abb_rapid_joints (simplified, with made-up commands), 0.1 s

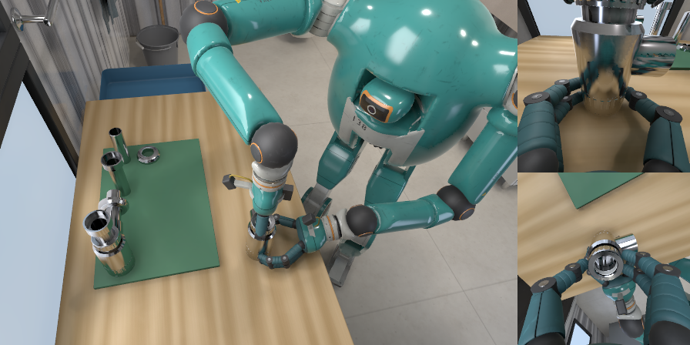R joints 106 51 -82 94 -85 82 41, 512 -102 891, -1 -1 -100, -90 -43 1, 46, tips 0 -30 146, 12 33 147, -12 33 147. L joints 28 8 -30 101 -155 30 -106, 504 -96 785, 65 -71 -27, -74 -67 -1, 54, tips 0 36 145, 12 -36 146, -12 -35 146. Torso joints 431. Base. Camera 853 57 1508, -56 -30 -77, -55 83 7
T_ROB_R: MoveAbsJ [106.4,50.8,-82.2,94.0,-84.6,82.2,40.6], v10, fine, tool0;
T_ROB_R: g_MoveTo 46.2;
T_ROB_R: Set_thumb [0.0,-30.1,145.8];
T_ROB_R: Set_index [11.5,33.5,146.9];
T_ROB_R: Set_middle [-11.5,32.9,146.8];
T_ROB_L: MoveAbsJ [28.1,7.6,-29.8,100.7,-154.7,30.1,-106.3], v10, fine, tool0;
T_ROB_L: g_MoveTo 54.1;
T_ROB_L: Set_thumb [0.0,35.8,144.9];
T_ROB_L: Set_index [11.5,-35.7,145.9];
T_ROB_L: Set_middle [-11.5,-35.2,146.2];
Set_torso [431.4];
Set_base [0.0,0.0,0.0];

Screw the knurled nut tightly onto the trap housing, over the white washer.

T_ROB_R: MoveAbsJ [106.4,50.8,-82.3,94.1,-84.6,82.2,44.6], v10, fine, tool0;
T_ROB_R: g_MoveTo 26.9;
T_ROB_R: Set_thumb [0.0,0.5,132.2];
T_ROB_R: Set_index [11.5,8.4,138.7];
T_ROB_R: Set_middle [-11.5,5.7,138.3];
T_ROB_L: MoveAbsJ [28.1,7.7,-29.8,100.8,-154.5,29.8,-106.3], v10, fine, tool0;
T_ROB_L: g_MoveTo 39.3;
T_ROB_L: Set_thumb [0.0,-2.1,131.0];
T_ROB_L: Set_index [11.5,-4.3,135.6];
T_ROB_L: Set_middle [-11.5,-4.6,138.2];
Set_base [0.0,0.2,0.0];
